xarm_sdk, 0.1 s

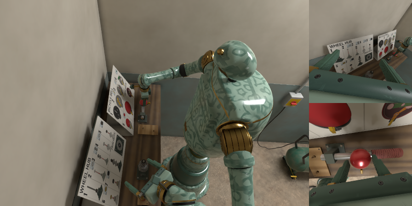R 389 -320 90, 0 1 -100, 16 -99 -1, 61. L 385 333 433, 68 -58 -44, -65 -76 0, 110. Base. Camera 383 608 1177, -5 -64 -76, -100 -1 8
right.set_servo_cartesian([388.9, -320.4, 89.8, -179.4, 0.1, 9.0])
right.set_gripper_position(471)
left.set_servo_cartesian([385.0, 333.2, 433.5, 179.4, -63.6, -39.8])
left.set_gripper_position(850)
base.move(0.0, 0.0, 0.0)

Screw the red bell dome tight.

right.set_servo_cartesian([389.4, -320.7, 89.5, -179.4, 0.2, 10.2])
right.set_gripper_position(379)
left.set_servo_cartesian([384.9, 333.3, 433.4, 179.4, -63.6, -39.8])
